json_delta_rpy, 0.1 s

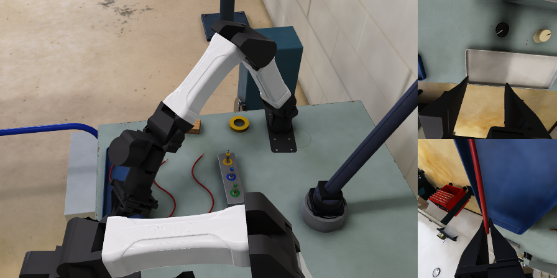R 482 26 42, 41 56 -72, -82 -12 -56, 9. L 399 297 127, 0 0 -100, 0 100 0, 75. Camera 292 608 900, -2 -69 -72, -100 3 1

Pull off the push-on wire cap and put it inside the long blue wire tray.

{"right": {"position": {"x": -0.8, "y": 3.0, "z": -3.4}, "rotation": {"roll": 0.6, "pitch": -0.5, "yaw": 0.5}, "grip": 0.08}}
